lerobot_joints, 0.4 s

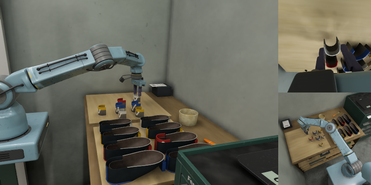R joints -3 69 58 56 -82 94 4, 679 273 86, -1 -1 -100, 29 -96 1, 39. Torso joints 468. Camera 357 -820 416, 29 92 -28, 96 -29 3
{"j1.pos": -3.0, "j2.pos": 69.3, "j3.pos": 58.1, "j4.pos": 55.6, "j5.pos": -82.5, "j6.pos": 94.0, "j7.pos": 3.6, "grip.pos": 54, "t1.pos": 467.5}

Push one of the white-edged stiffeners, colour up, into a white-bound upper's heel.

{"j1.pos": 2.3, "j2.pos": 63.9, "j3.pos": 60.0, "j4.pos": 59.9, "j5.pos": -81.6, "j6.pos": 97.0, "j7.pos": 2.1, "grip.pos": 46, "t1.pos": 467.6}
